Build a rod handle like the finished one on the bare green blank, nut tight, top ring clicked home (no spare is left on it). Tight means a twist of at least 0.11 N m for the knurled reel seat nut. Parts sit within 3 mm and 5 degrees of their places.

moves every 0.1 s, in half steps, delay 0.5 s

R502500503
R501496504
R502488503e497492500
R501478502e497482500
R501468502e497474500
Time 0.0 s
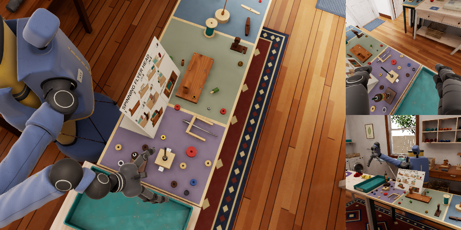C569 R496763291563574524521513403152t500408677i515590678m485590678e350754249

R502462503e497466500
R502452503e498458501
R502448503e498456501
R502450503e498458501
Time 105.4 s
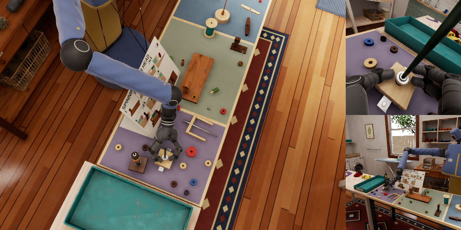C569 R504846323498558419405473483036t500469659i515527660m485528661e415730397

hold
Rt500505500i500495500m500495500
hold
Rt500504500i500495500m500495500
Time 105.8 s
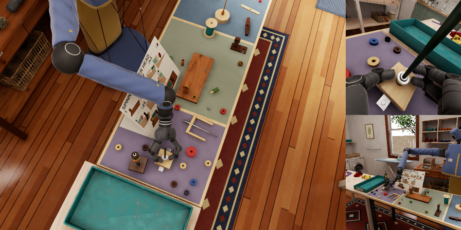C569 R505846323502558419406474479034t500471658i515527660m485528660e413730396

Rt500498500i500495500m500495500
Ri500495500m500495500
Ri500495500m500495500
Ri500495500m500500499
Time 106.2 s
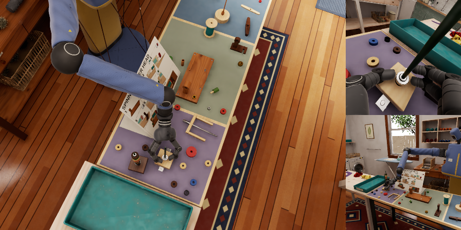C569 R505846323502558419406474479028t500474659i515524660m485524660e412730396

Ri500495500
Ri500495500
Ri500495500
Ri500495500
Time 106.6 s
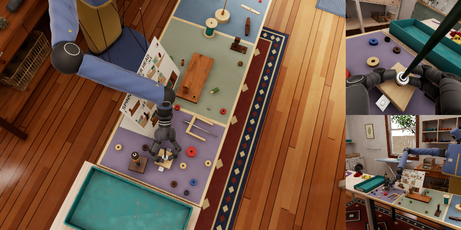C569 R504846323502558419406474479024t500472658i515518660m485519661e412730396

Ri500495500
Rt500503500i500500499
Rt500509497i500497497m500495498
Rt500515494i500493495m500490496
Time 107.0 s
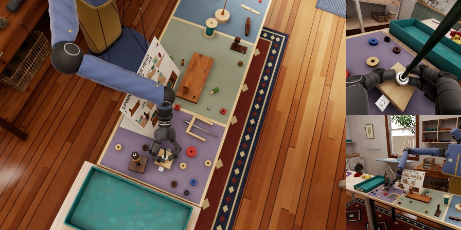C569 R504846323502558419406474479021t500473658i515513660m485521660e412730396

Rt500517492i500489494m500486494
Rm500486493
Rt500516492i500493497m500483492
Rt500516492i500496499m500482492
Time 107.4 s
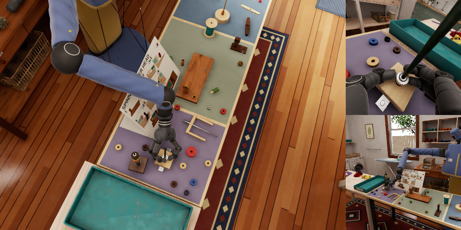C569 R505846323502558419406474479019t500474658i515509659m485521660e412730396

hold
hold
R495496504500512500500e517528503
R495496504500524500500
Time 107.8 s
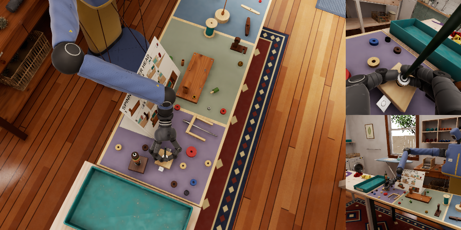C569 R505846323502558419406474479009t500479658i515500655m485521660e413730396

R496496505500530500500
R496496505500530500500
R495496506498530501500i500499500m500480490
R492496506498532501500
R494498505500532500500
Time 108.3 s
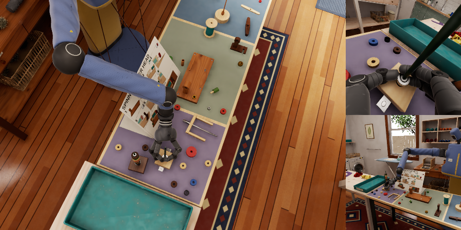C569 R505846323497558419405474484008t500479658i515500656m485521660e417733397

R493498507500532500500e584518531
R493498507498532501500e599496545
R495496506497530500500t500514494m500479488e596492547
R495494506497520500500e561502533
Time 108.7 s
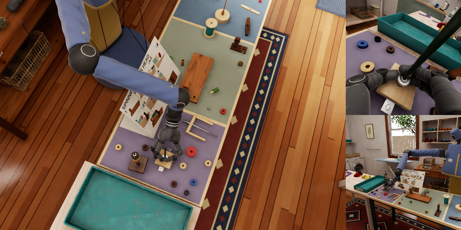C569 R504846323478558422404474508008t500480657i515499656m485521661e431738401

Re529506516
hold
hold
R497496510500500500500i500497497m500481488
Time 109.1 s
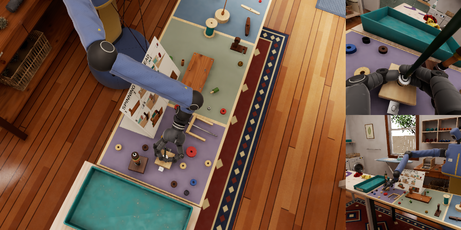C569 R504846323461559429408474529008t500480656i515500657m485522662e449737409

R499496508
R500496503
hold
Ri500499500m500480488
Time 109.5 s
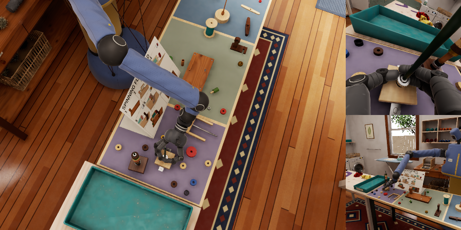C569 R503846322459558430409474532007t500480658i515499656m485520661e452736410

Ri500501501
R500496503
hold
Rt500513493i500499499
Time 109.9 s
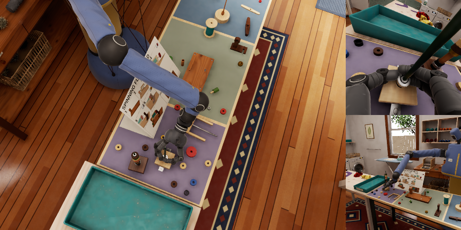C569 R503846322459558430409474532005t500481658i515497654m485521661e452737410

hold
Rt500512494m500481489
Rt500506497m500490495
Rt500499500i500501500m500499500
Rt500498500i500502501m500501500
Rt500497500i500504501m500502500
Rt500497500i500505501m500503500
Rt500492500i500516502m500507499
Rt500486501i500525503m500514501
Rt500491502i500526504m500509499
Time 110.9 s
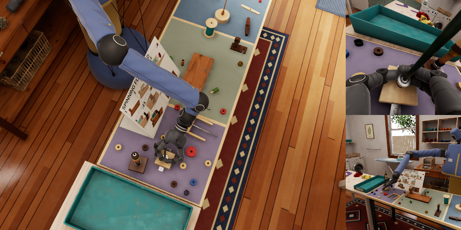C569 R503846322459558430409474532008t500479658i515497654m485522661e452737410

Rt500496501i500518503m500503499
Ri500510502m500498499
Rt500499501
Rt500499500
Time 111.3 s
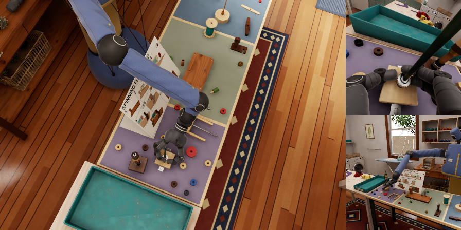C569 R503846322459558430409474532034t500468658i515517657m485532662e452737410

Rt500500499
hold
hold
hold
